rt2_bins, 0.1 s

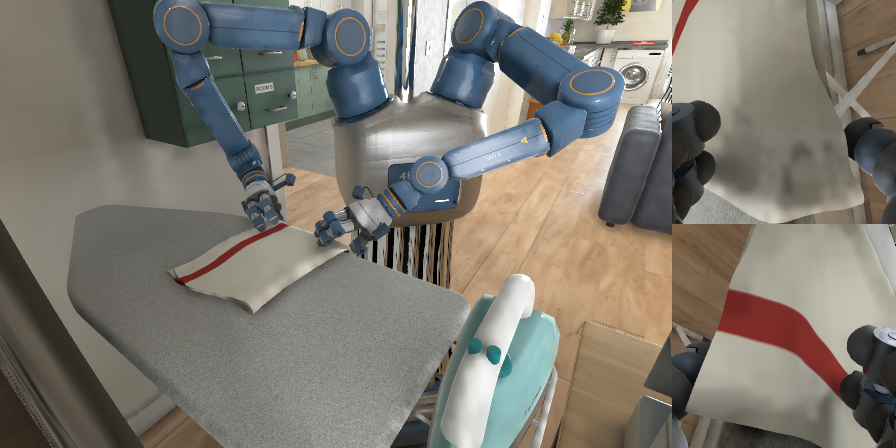R 232 -360 883, 82 29 -49, 57 -36 74, 64, tips 0 -43 116, 15 42 118, -15 44 118. L 330 -236 883, 1 -82 -57, -43 51 -74, 67, tips 0 43 116, 15 -42 118, -15 -51 117. Camera 958 -319 1254, -88 11 -46, 15 99 -4

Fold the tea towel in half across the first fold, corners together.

0 128 129 129 128 128 128 134 128 129 128 128 127 128 128 127 128 129 127 129 128 128 128 121 128 127 128 128 129 128 128 128 128
